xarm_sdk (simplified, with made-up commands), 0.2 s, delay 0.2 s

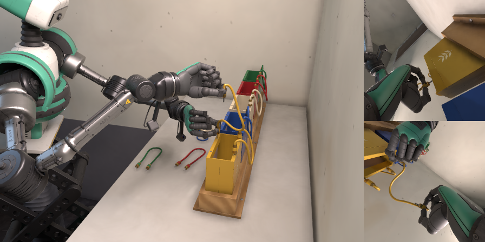R 599 -370 351, 95 -30 -6, 30 95 -2, 0, tips 18 35 106, 19 56 107, 6 45 63, -10 43 56, -22 42 51. L 605 -289 206, 87 -49 9, 50 87 -3, 0, tips 20 -36 106, 21 -57 107, 7 -45 63, -10 -43 56, -22 -42 51. Base. Camera 388 -1157 641, 11 90 -42, 99 -12 -1
right.set_servo_cartesian([598.8, -369.5, 351.3, -162.5, 86.2, 179.9])
right.set_gripper_position(2)
right.move_thumb(17.7, 35.3, 106.4)
right.move_index(19.3, 55.8, 107.4)
right.move_middle(6.3, 45.5, 62.9)
right.move_ring(-9.9, 42.9, 55.8)
right.move_little(-21.9, 41.5, 50.6)
left.set_servo_cartesian([605.0, -288.7, 206.2, -20.5, 84.7, -50.3])
left.set_gripper_position(0)
left.move_thumb(19.8, -36.2, 105.8)
left.move_index(21.1, -56.6, 107.5)
left.move_middle(6.8, -45.2, 63.0)
left.move_ring(-9.9, -42.6, 55.8)
left.move_little(-21.8, -41.7, 50.7)
base.move(0.0, 0.0, 0.0)

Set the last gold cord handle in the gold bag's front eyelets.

right.set_servo_cartesian([599.0, -369.5, 351.2, -162.5, 86.1, 179.9])
right.set_gripper_position(0)
right.move_thumb(19.7, 48.5, 100.3)
right.move_index(21.6, 41.8, 97.5)
right.move_ring(-10.0, 43.1, 55.6)
right.move_little(-21.5, 41.9, 51.1)
left.set_servo_cartesian([607.0, -289.2, 199.4, -20.5, 84.6, -50.3])
left.set_gripper_position(1)
left.move_thumb(21.8, -47.2, 99.7)
left.move_index(21.1, -43.6, 98.5)
left.move_middle(6.8, -44.4, 63.8)
left.move_ring(-10.0, -42.8, 55.8)
left.move_little(-21.4, -41.7, 50.6)
base.move(0.0, -0.1, 0.0)
